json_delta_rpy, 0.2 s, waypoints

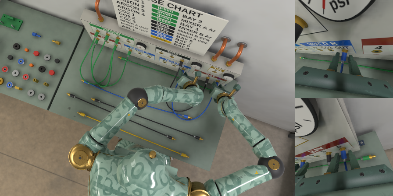R 625 -230 912, 65 20 -74, 1 -97 -26, 29. L 624 -36 912, 65 38 -66, -1 -86 -51, 28. Base. Camera 254 35 2072, 15 5 -99, 35 -94 0

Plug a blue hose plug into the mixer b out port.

{"right": {"position": {"x": -5.7, "y": -0.4, "z": 2.2}, "rotation": {"roll": -0.1, "pitch": 0.0, "yaw": 0.0}}, "left": {"position": {"x": -4.6, "y": -1.4, "z": 1.7}, "rotation": {"roll": 0.0, "pitch": 0.1, "yaw": 0.1}}, "base": {"forward": 0.2, "left": 0.0, "turn_left": 0.0}}
